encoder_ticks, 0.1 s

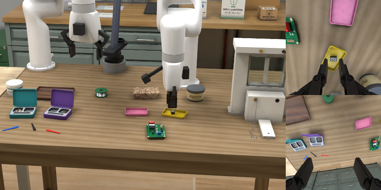R joints 42 18 4 94 -1 68 -134, 457 70 1109, 0 0 -100, 0 100 0, 89. L joints -15 -12 12 161 4 30 -75, 368 351 942, 0 0 -100, -93 -37 0, 26. Camera 1861 698 1629, -88 -27 -40, -29 96 1
2522,2254,2095,3113,2033,2825,524,89,1883,1917,2179,3881,2097,2394,1190,26

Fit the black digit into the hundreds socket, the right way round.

2522,2254,2095,3113,2033,2825,524,89,1881,1953,2179,3890,2092,2346,1189,26
